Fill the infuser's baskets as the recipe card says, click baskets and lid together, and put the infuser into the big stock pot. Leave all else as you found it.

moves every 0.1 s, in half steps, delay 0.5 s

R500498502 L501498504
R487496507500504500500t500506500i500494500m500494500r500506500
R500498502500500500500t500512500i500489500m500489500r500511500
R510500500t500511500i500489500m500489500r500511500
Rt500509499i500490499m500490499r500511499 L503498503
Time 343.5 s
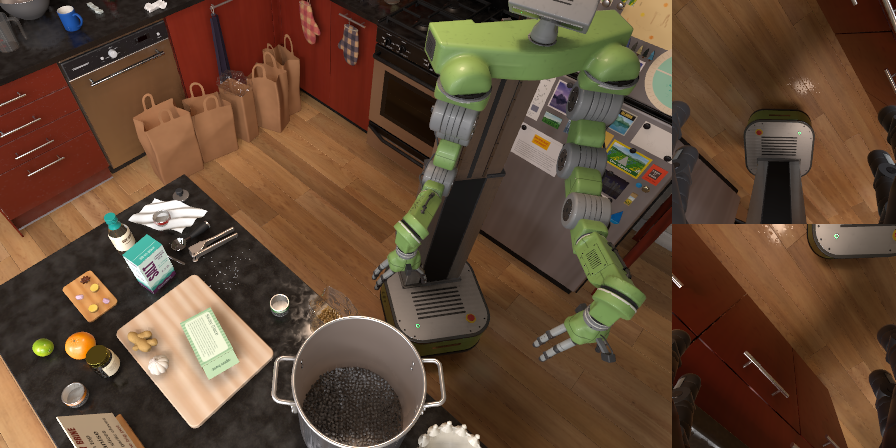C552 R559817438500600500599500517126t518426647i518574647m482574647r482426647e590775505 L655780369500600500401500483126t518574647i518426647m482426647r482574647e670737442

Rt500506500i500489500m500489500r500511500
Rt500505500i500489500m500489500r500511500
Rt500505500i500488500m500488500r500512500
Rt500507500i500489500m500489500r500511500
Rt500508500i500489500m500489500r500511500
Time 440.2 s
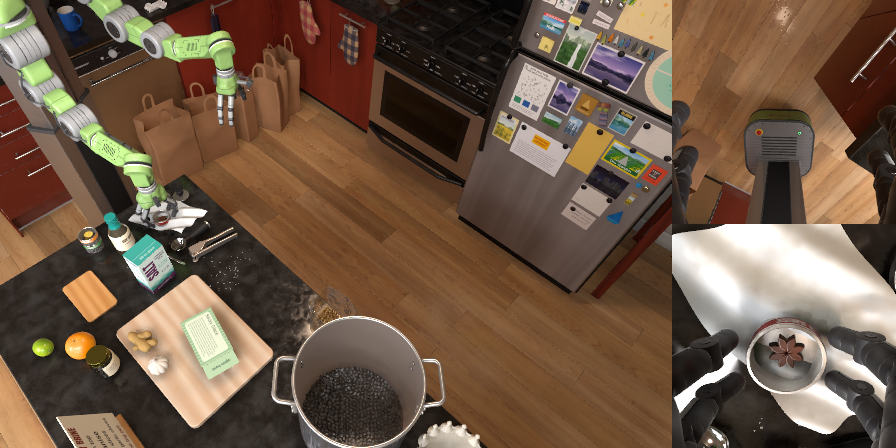C552 R357829502499600501576500565062t518461647i518539646m482539647r482461647e296765549 L415780589500600500482500402126t518574647i518426647m482426647r482574647e351737629

Rt500505500i500496500m500496500r500504500
Rt500507499i500489498m500489498r500511498 L497498505
Rt500517495i500475492m500475492r500524492
Rt500527490i500462484m500462484r500538484
Rt500527489i500462483m500462483r500538483
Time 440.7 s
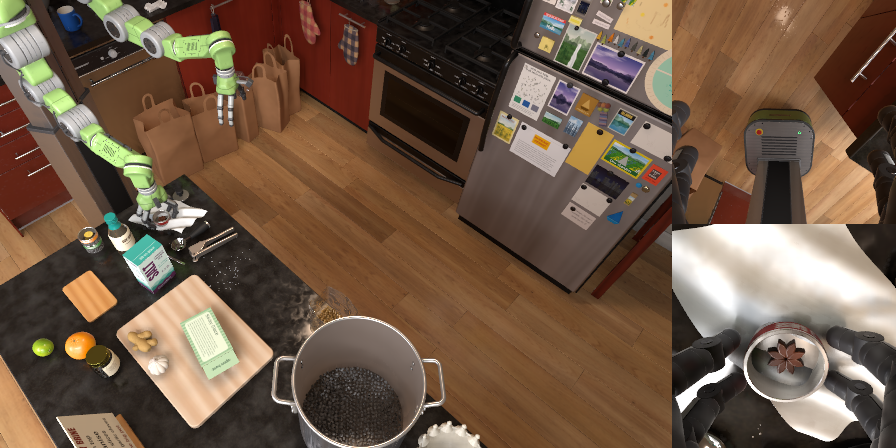C552 R358829502500600500576500565052t518466647i518534647m482534647r482466647e296765550 L415780589500600500482500402126t518574647i518426647m482426647r482574647e351737628

Ri500463484m500464484
hold
Rr500536484
hold
hold
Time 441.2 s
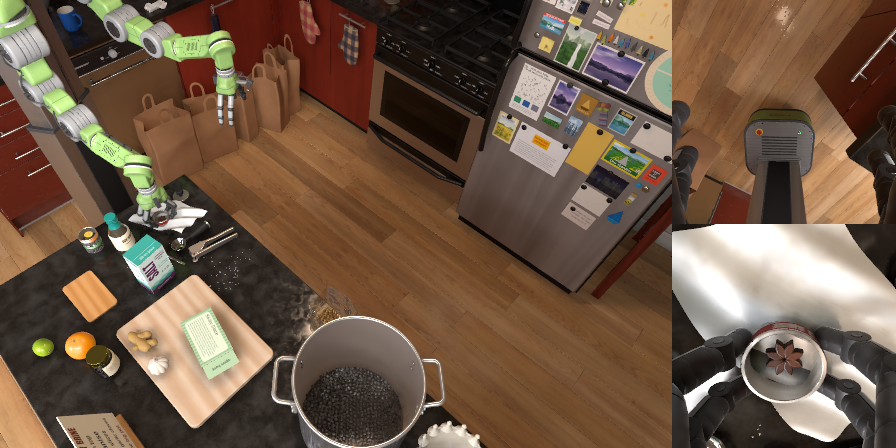C552 R357829502500600500576500565040t519472646i518528646m482528646r482472646e296765550 L415780590500600500482500402126t518574647i518426647m482426647r482574647e351737629

R499470502
R492444502
R467428498500494500500
R435428494500486500500
R412436487500482500500
R401450482500480502500
R398462472500478502500
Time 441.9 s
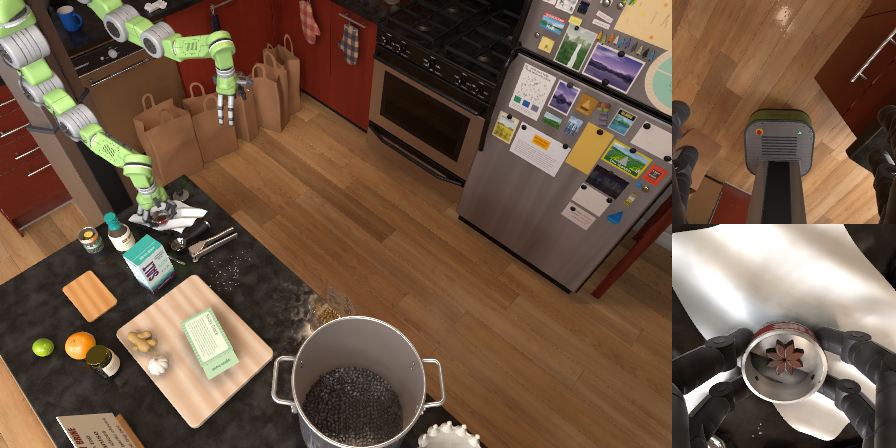C552 R357825502500600500576500565040t519473646i518528646m482528646r482473646e296763550 L415780589500600500482500402126t518574647i518426647m482426647r482574647e351737629

R402470461500478502500
R411480450500478502500
R418490442500478502500
R422494435500480502500
R424496435499482502500
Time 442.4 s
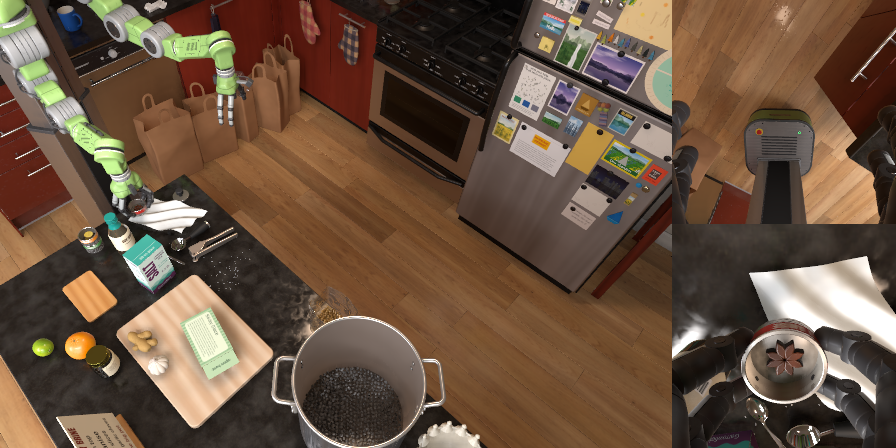C552 R338809498501600500566500576040t519473645i518528646m482528646r482473646e284760554 L415780590500600500482500402126t518574647i518426647m482426647r482574647e351737628

R436496444498484500500
R451498459498488500500e497512472 Le502496500
R472496478
R490496494498498500500
R499496502
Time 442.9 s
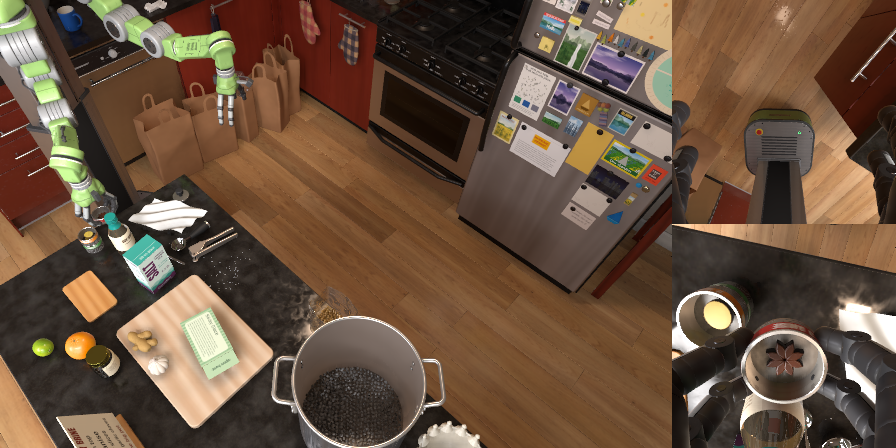C552 R316806482501600501549499587040t519473645i518528646m482528646r482473646e280760548 L415780590500600500482500402126t518574647i518426647m482426647r482574647e351737629

hold
R499500502
R497512503
R497524503
R497524503
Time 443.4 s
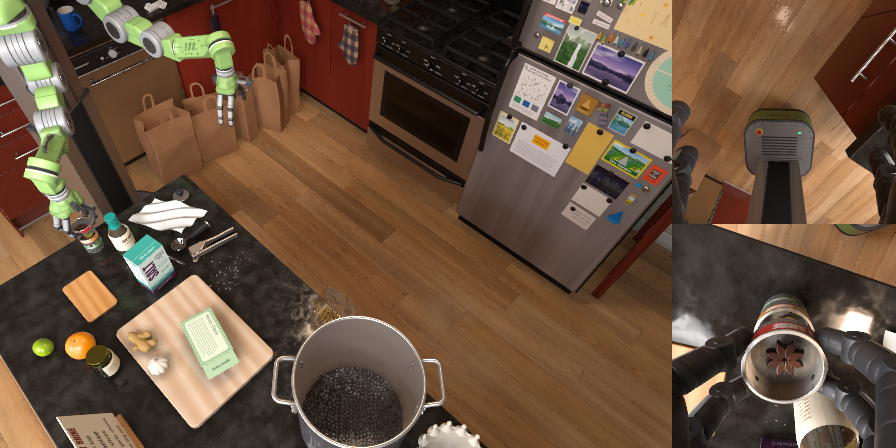C552 R307806474501600500543499590040t519473645i518528646m482528646r482473646e280761545 L415780589500600500482500402126t518574647i518426647m482426647r482574647e351737629

R499516502
R499514502
R499512502i501463483m501464484r501536484
R499506502i501463483m501464484r501536484
Ri501462484m501464484r501536484
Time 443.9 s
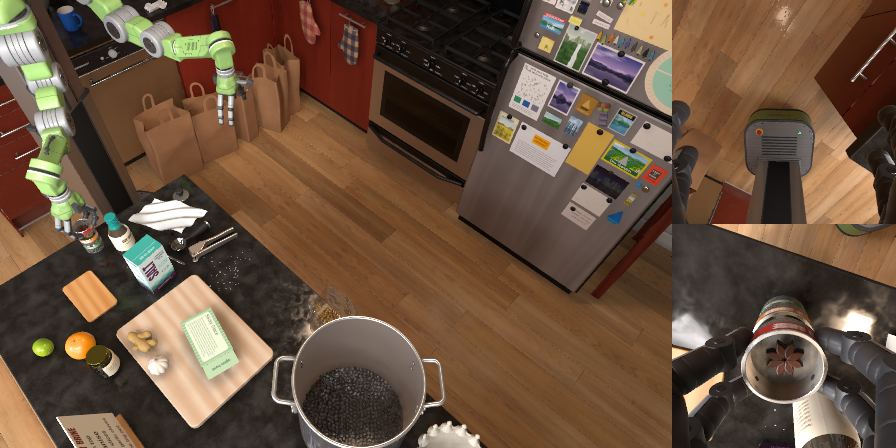C552 R307809474501600500543500590040t519473645i518528646m482528646r482473646e280763545 L415780589500600500482500402126t518574647i518426647m482426647r482574647e351737629

Ri501463484m501464484r501536484
Ri501463484m501464484r501536484
Ri501463484m501464484r501536484
R497508505i501463484m501464484r501536484
R497514505i501463484m501464484r501536484
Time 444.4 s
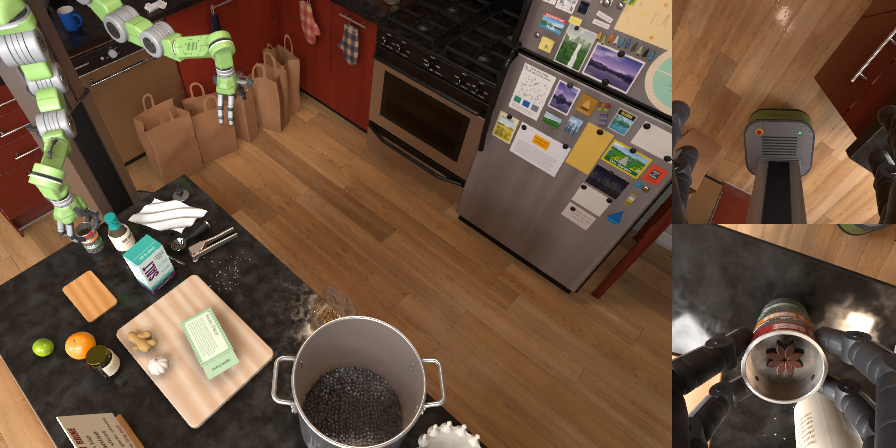C552 R307812474501600500543500590040t519473645i518528645m482528646r482473646e280765545 L415780590500600500482500402126t518574647i518426647m482426647r482574647e351737629

R498520507i501463484m501464484r501536484
R498524507i502463484m502464484r502536484
R498524507
R497522505502500501500
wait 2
R497510505
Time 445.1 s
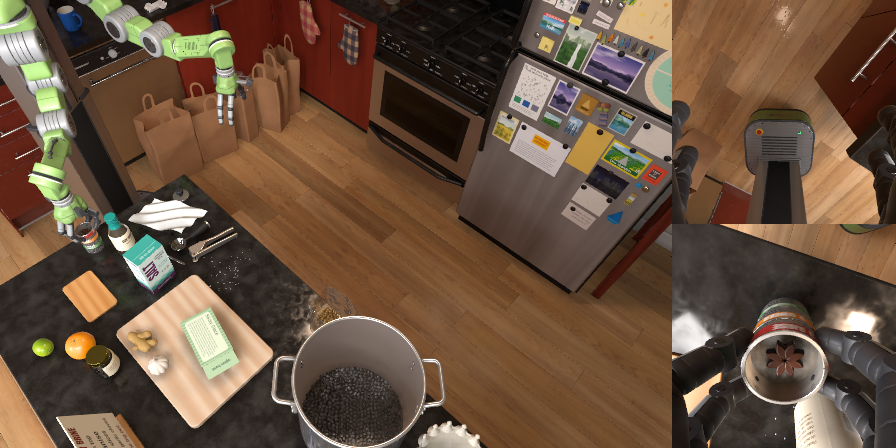C552 R307813474501600499543501590040t519473645i518528645m482527645r482473645e280765545 L415780590500600500482500402126t518574647i518426647m482426647r482574647e351737628

R497498505t499519494i500471490m500472490r500528490
R497498505t500507499i500490498m500490498r500510498
R497498505t500499500i500500501m500501500r500500501
Ri500501500r500499500
Rt500499500i500501500m500501500r500499500
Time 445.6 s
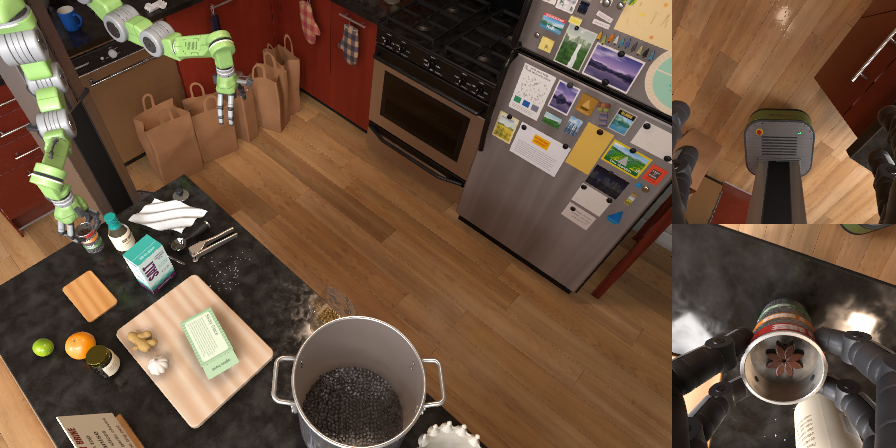C552 R307813474500600499543501590039t519472645i518528645m482527645r482473645e280765545 L415780590500600500482500402126t518574647i518426647m482426647r482574647e351737628

Rt500499500i500502500m500501500r500499500
Rt500495500i500505500m500506500r500494500
Rt499493500i500507500m500508500r500493500
Ri500505500r500492500
Rt499498500m500503500r500497500
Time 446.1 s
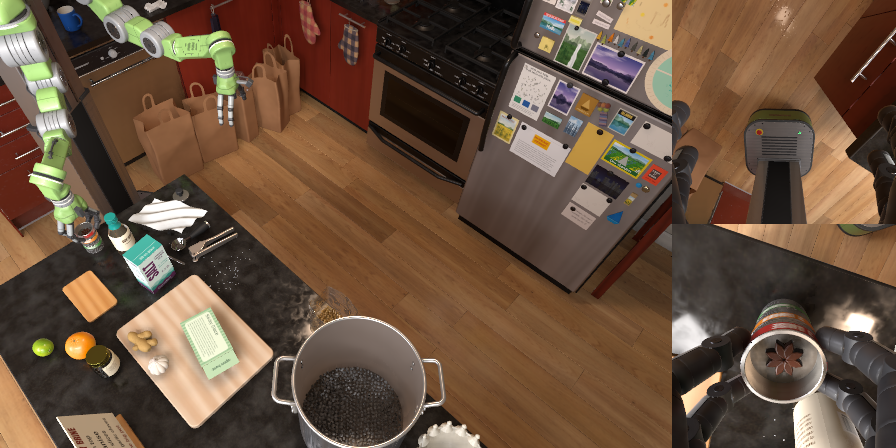C552 R307813475500600500543500590045t520470646i518530646m482530646r482470646e279765546 L415780590500600500482500402126t518574647i518426647m482426647r482574647e351737629

R499494502t500500501m500501501
R499472502
R504452507t500502501i500498501m500498501r500502501
R527452526t500505500i500495501m500495500r500505501
R551464549t500505500m500495500
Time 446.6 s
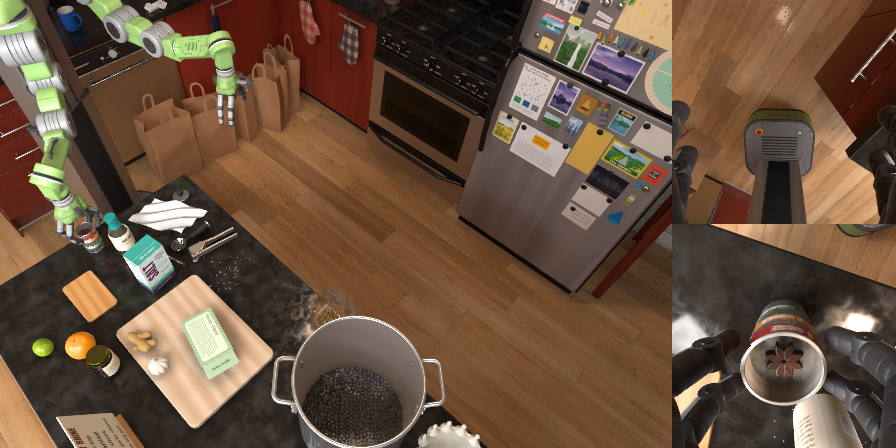C552 R307813475500600500543500590058t519463646i518536646m482537646r482462646e279765546 L415780589500600500482500402126t518574647i518426647m482426647r482574647e351737629

R570478565t500505500i500495500m500495500r500505500
R580490571t500505500i500495500m500495500r500506500
R581500570t500504499i500495499m500495499r500506499
R581506570t500511497i500484496m500484496r500516496
R580514571t500502499i500497499m500497499r500504499
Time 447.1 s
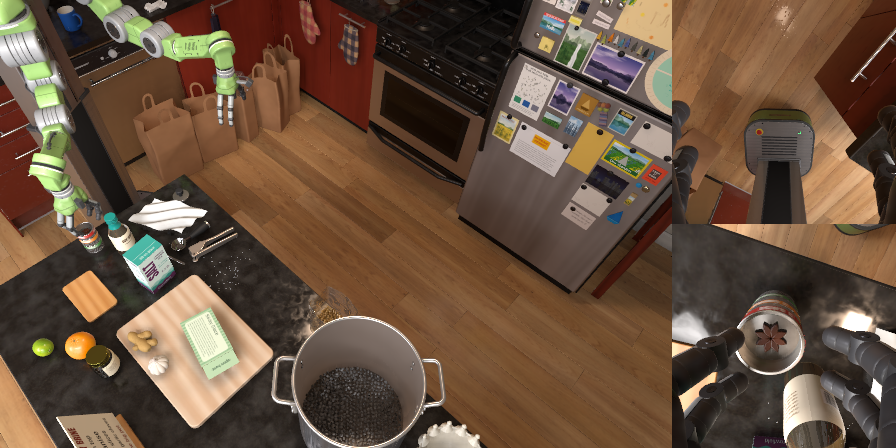C552 R313804480500600500543500590050t519467647i518533647m482534647r482466647e281760548 L415780589500600500482500402126t518574647i518426647m482426647r482574647e351737629

R578520571t500498501i500503501m500502501r500498501
R577526569i500507502
R577528569
R577528569500500500500r500498500
R577528569
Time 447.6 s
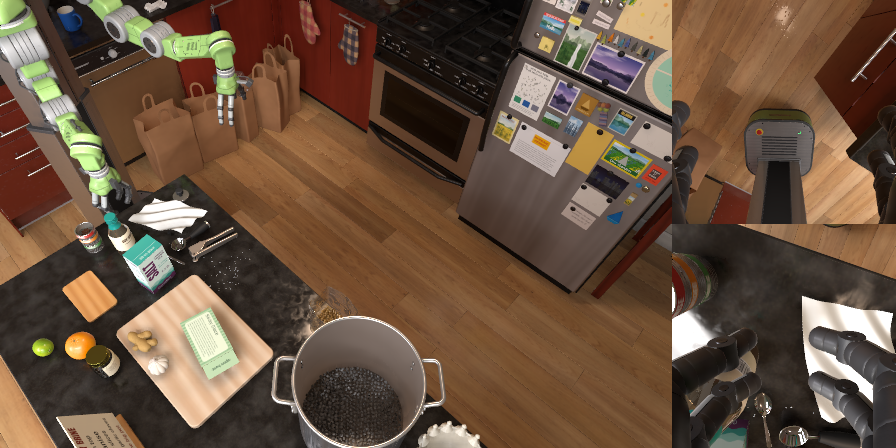C552 R335804498500600499543501590028t519477645i518521645m482522645r482479645e284758555 L415780590500600500482500402126t518574647i518426647m482426647r482574647e351737628

R579528569
R575526568
R559522555
R543516541
R522506521
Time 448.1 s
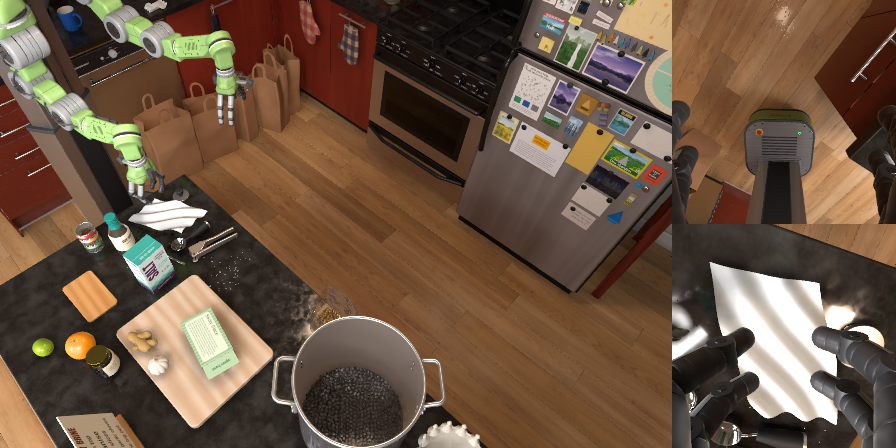C552 R356812517498600499543501590039t519472647i518528647m482528647r482472647e291760557 L415780590500600500482500402126t518574647i518426647m482426647r482574647e351737628

R504500509
hold
hold
R507514496
R515528492501500498500
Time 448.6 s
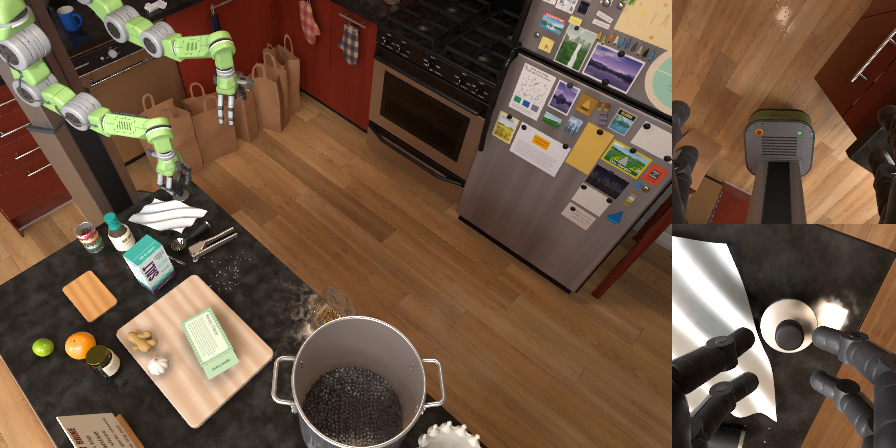C552 R370817529498600499543501590039t519472647i518528647m482528647r482472647e299760558 L415780590500600500482500402126t518574647i518426647m482426647r482574647e351737628

R511536495
R504534499500500498500
R499520502
hold
hold
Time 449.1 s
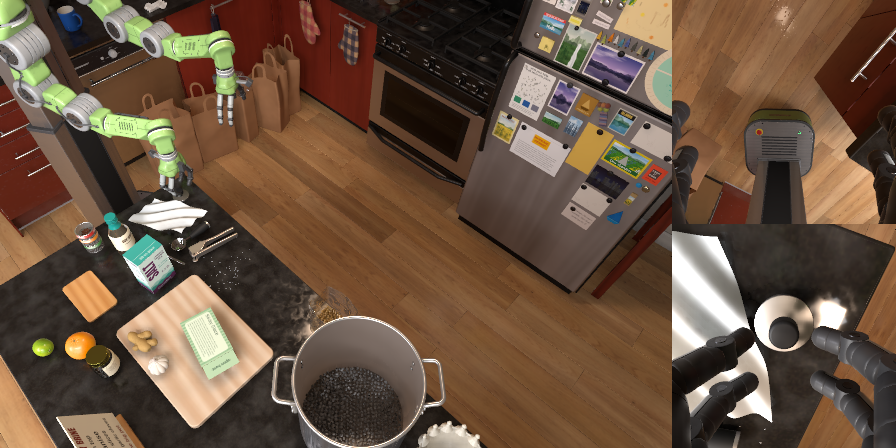C552 R372820529500600500543500590039t519472647i518528647m482528647r482472647e300761558 L415780590500600500482500402126t518574647i518426647m482426647r482574647e351737629

Rt500503500i500497500m500497500r500503500
Rt500505500i500495500m500495500r500505500
Rt500505500m500495500r500505500
Rt500505500i500495500m500495500r500505500
Rt500505500i500495500m500495500r500505500
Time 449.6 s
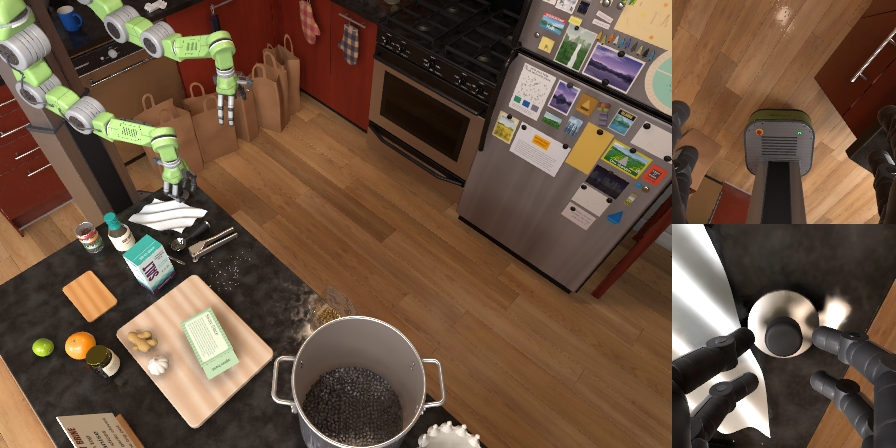C552 R372825528500600500543500590039t519472647i518528647m482528647r482472647e300763558 L415780590500600500482500402126t518574647i518426647m482426647r482574647e351737629

Rt500505500i500495500m500495500r500505500
Rt500505500i500495500m500495500r500505500
Rt499500500i500499500m500495500r500505500
Rt500499500m500495500r500505500
Rm500495500r500505500
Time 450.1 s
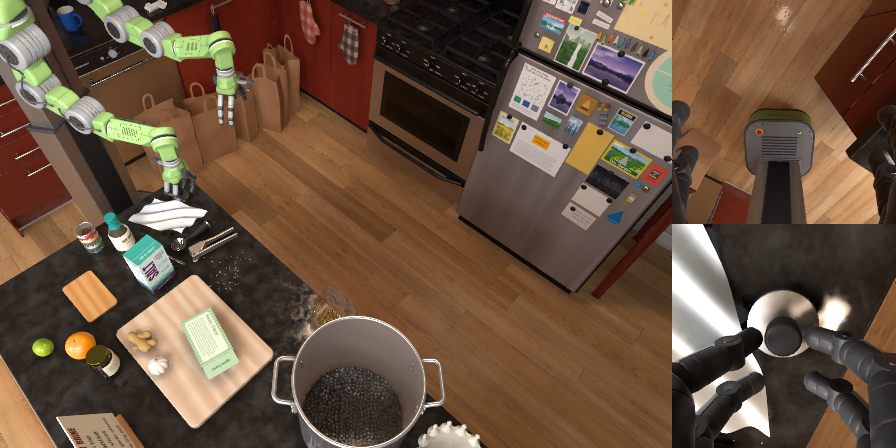C552 R372825528500600500543500590026t519480647i518521647m482521647r482479647e300763558 L415780589500600500482500402126t518574647i518426647m482426647r482574647e351737629

Rm500495500r500505500
Rt500505498i500493498m500495498r500505498
Rt500514494i500481492m500484492r500516492
Rt500522491i500470486m500475486r500525486
Rt500523490i500468484m500476486r500524486
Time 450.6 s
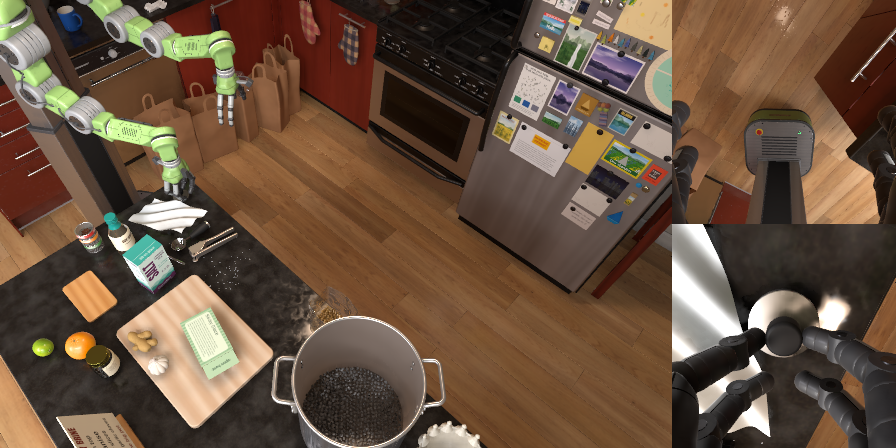C552 R372825528500600500543500590024t518480647i518520647m482514647r482486647e300763558 L415780590500600500482500402126t518574647i518426647m482426647r482574647e351737629

hold
Ri500468484
hold
hold
R496472501e504498499 Le502496500
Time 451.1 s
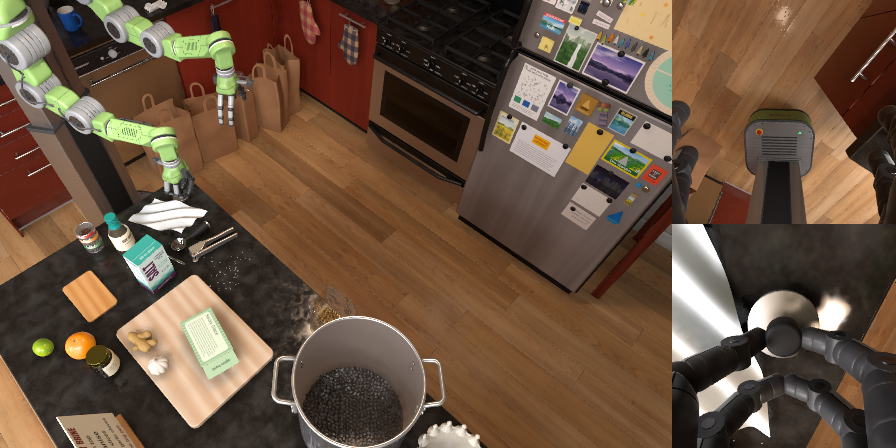C552 R372825528500600500543500590019t519483646i518518646m482505643r482495643e300763558 L415780590500600500482500402126t518574647i518426647m482426647r482574647e351737629

R491446496
R467436475500504500500
R443440454500508500500
R428446442500508500500
R422452437500508502500
R420456437500510502500
R420456437500510502500
R419458438499510502500
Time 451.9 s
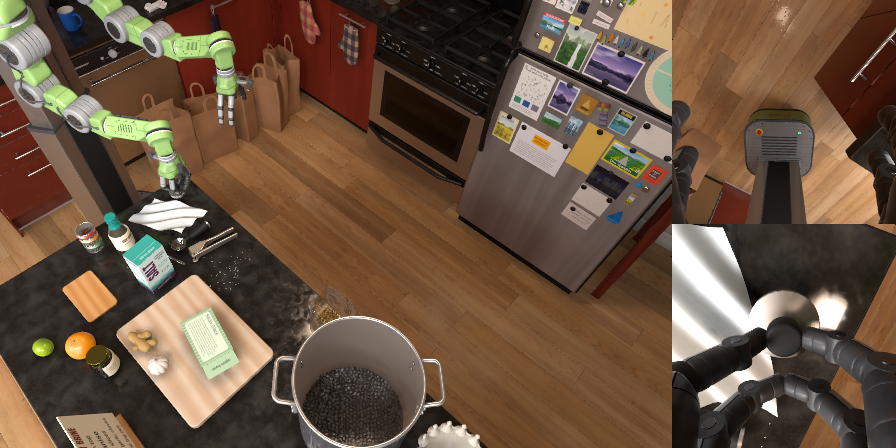C552 R368815524501600500545500589019t519483646i518518646m482505643r482495643e296760557 L415780590500600500482500402126t518574647i518426647m482426647r482574647e351736629

R417462438499510502500
R414468443500510502500
R415476447500508502500
R414482451499508502500
R415486455499508502500
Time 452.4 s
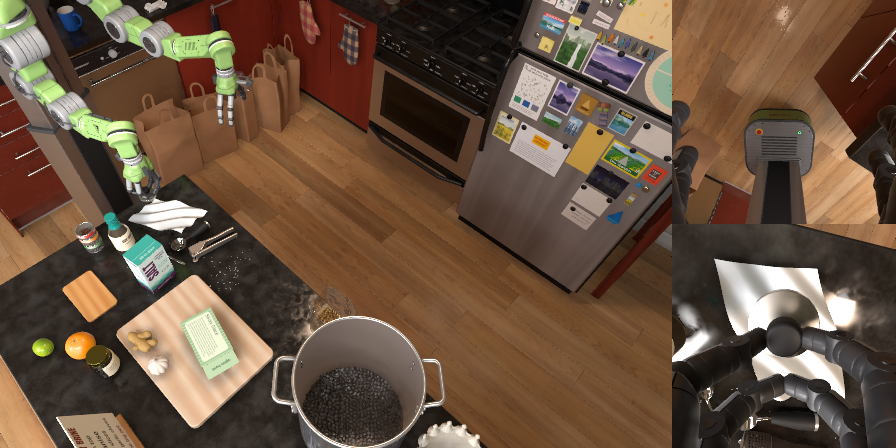C552 R348802507502600500552499585019t519483646i518518646m482505643r482495643e288756555 L415780589500600500482500402126t518574647i518426647m482426647r482574647e351736629

R429490464499508502500
R444494473499506502500
R468496487
hold
R499498502
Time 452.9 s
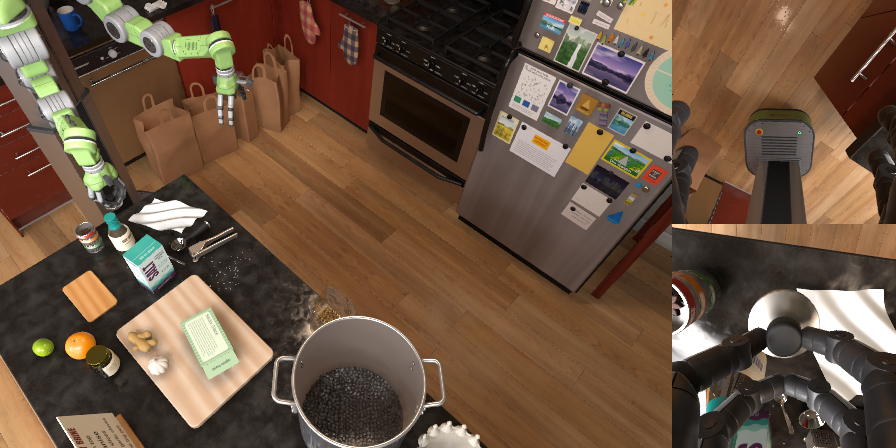C552 R325796491501600500559499581019t519483646i518518646m482505643r482495643e282753552 L415780589500600500482500402126t518574647i518426647m482426647r482574647e351736629

hold
R498498500
R490498486
R483500465
R476502444
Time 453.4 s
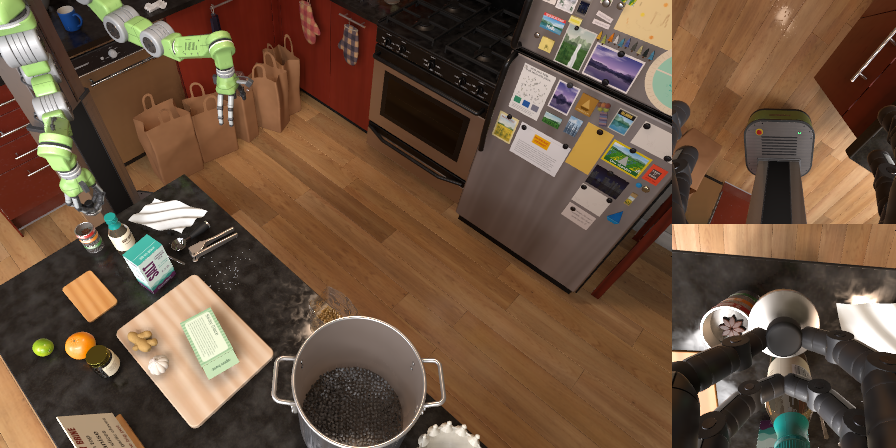C552 R316795486500600500562500579019t519483646i518518646m482505643r482495643e280753552 L415780590500600500482500402126t518574647i518426647m482426647r482574647e351736629

R474504436
R480512453
R488522478
R495520495
R497514503
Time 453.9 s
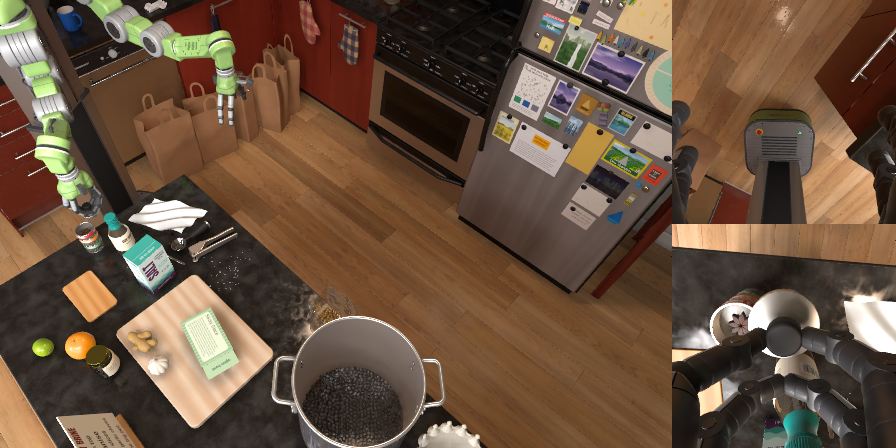C552 R314795481500600500562500579019t519483646i518518646m482505643r482495643e281753546 L415780590500600500482500402126t518574647i518426647m482426647r482574647e351736629

R499512504
R499510504
R499506502
hold
hold
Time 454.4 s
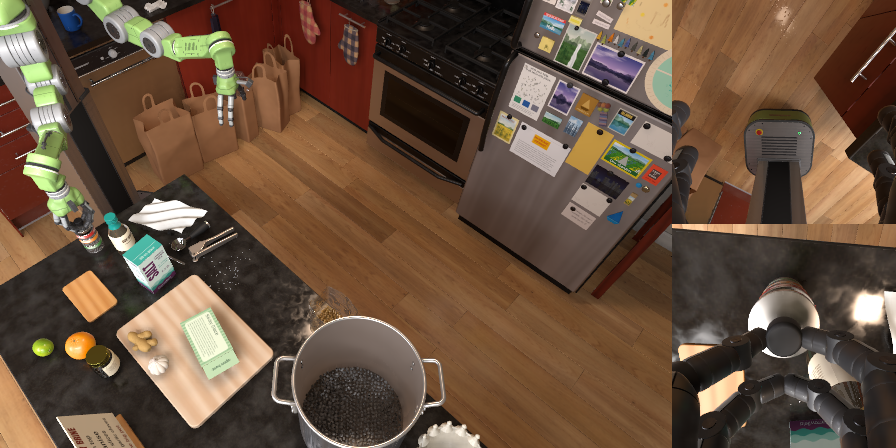C552 R311800471500600500562500579019t519483646i518518646m482505643r482495643e282756541 L415780589500600500482500402126t518574647i518426647m482426647r482574647e351736629

hold
R499506504
R497514505
R497520505
R497524505
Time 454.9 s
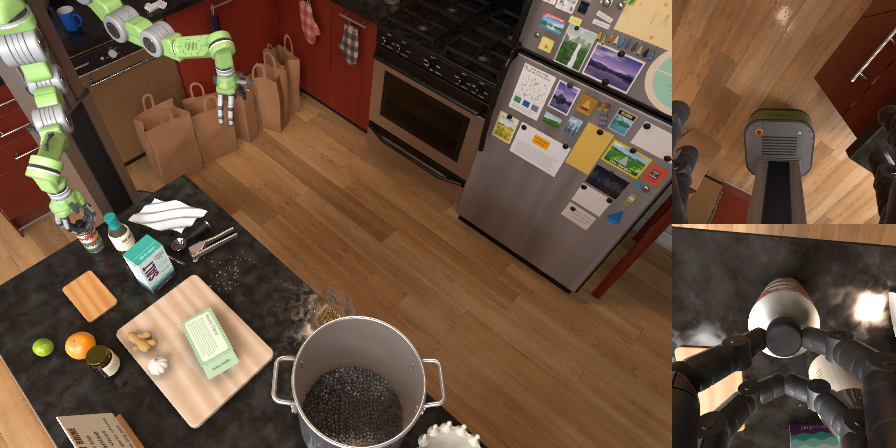C552 R311802471500600500562500579019t519483646i518518646m482505643r482495643e282757541 L415780590500600500482500402126t518574647i518426647m482426647r482574647e351736629

R497524505
hold
hold
R497502503
R499482502e501500496 Le502496500
R501462498500498498500
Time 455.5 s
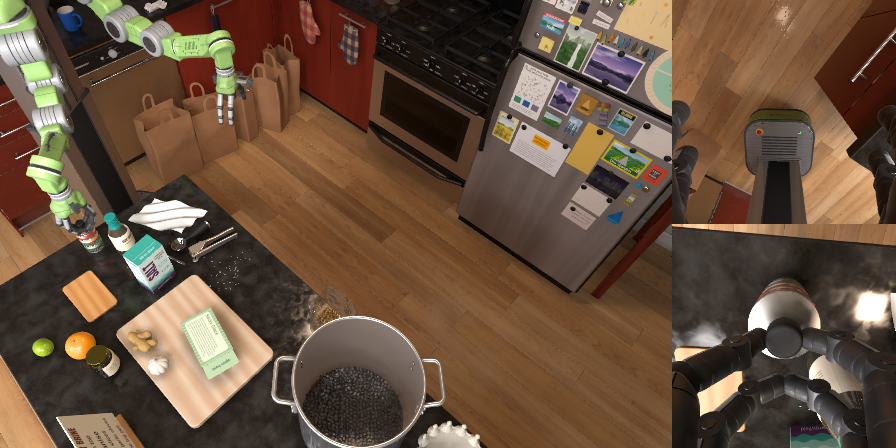C552 R311803472500600499562501579018t519483646i518518645m482505643r482495643e282757541 L415780590500600500482500402126t518574647i518426647m482426647r482574647e351736629

R508442492498492499500
R522430480498480499500
R535426467498468499500
R541426457498462499500
R544428454498462499500e532436447 Le501500498
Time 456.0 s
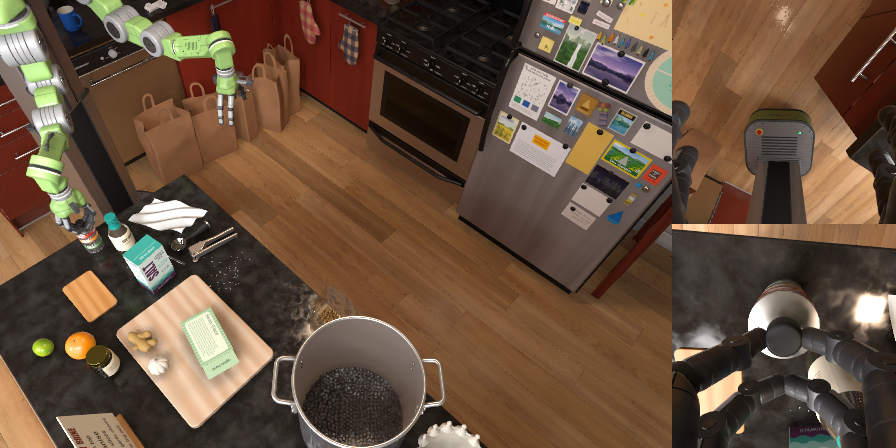C552 R311801472499600500562500579019t519483646i518518646m482505643r482495643e282756541 L415780589500600500482500402126t518574647i518426647m482426647r482574647e351736629

R545428456498462499500
R544426460496462499500
R543428467494462500500
R547426472494462500500
R547426474494464500500e534440465 Le503500497
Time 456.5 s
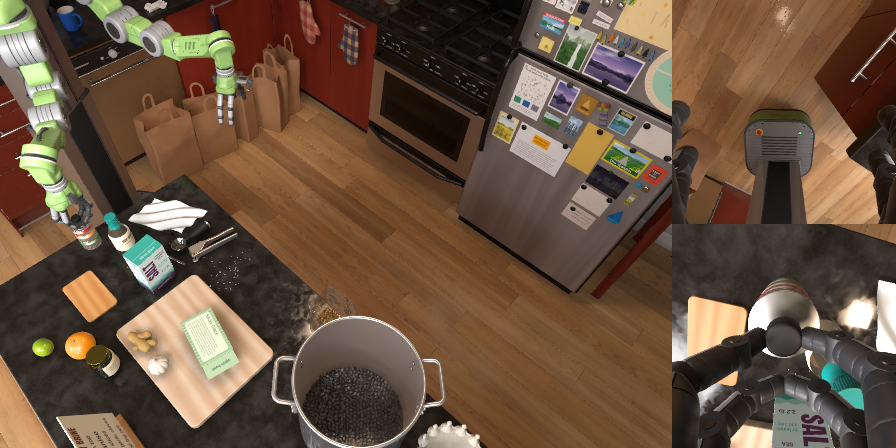C552 R319783463501600498540501592019t519483646i518518646m482505643r482495643e289743529 L415780590500600500482500402126t518574647i518426647m482426647r482574647e351736629

R549426473493464498500
R548428476493464498500
R549430482494462500500
R551432491492462500500
R555432499493464498500
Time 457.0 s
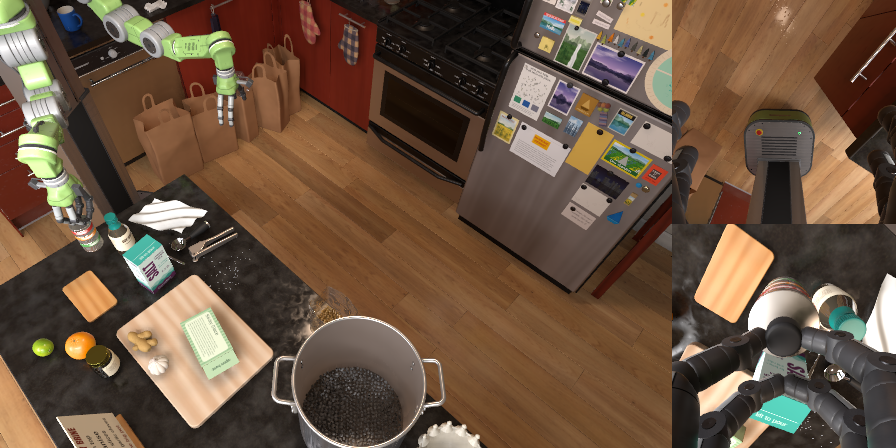C552 R332765452502600496505504600019t519483646i518518646m482505643r482495643e298727518 L415780589500600500482500402126t518574647i518426647m482426647r482574647e351737629

R565428511496466499500
R571424521496468499500
R574426533496468499500
R575430543496468499500
R576432547496468499500
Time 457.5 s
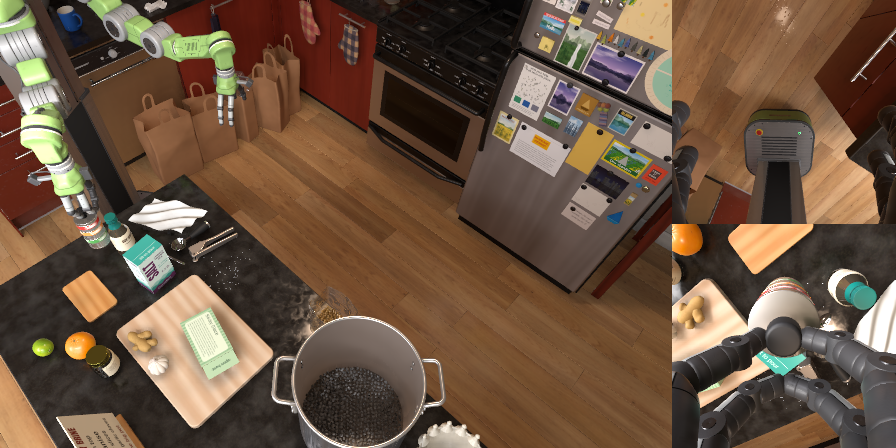C552 R347747446504600493471508595019t519483646i518518646m482505643r482495643e307713512 L415780589500600500482500402126t518574647i518426647m482426647r482574647e351737629

R573436546498470499500
R559446539498476499500
R541458531498482499500
R519476518
hold
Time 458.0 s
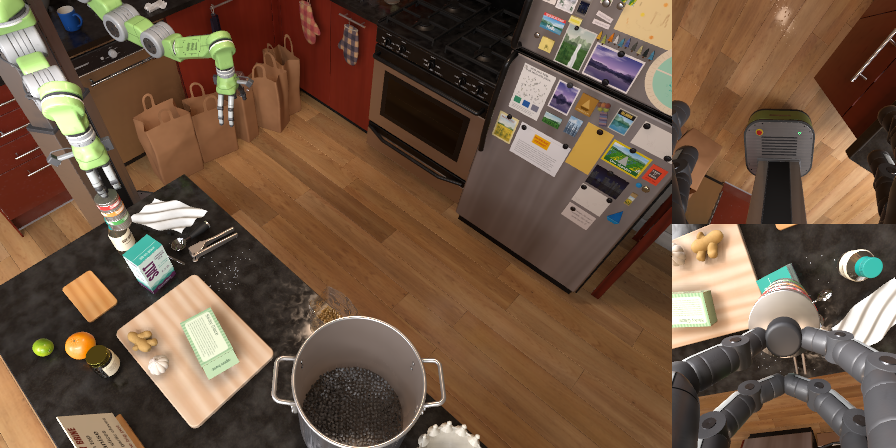C552 R367728453507599492443511581019t519483646i518518646m482505643r482495643e319697513 L415780589500600500482500402126t518574647i518426647m482426647r482574647e351737629

hold
hold
hold
hold
R496496509
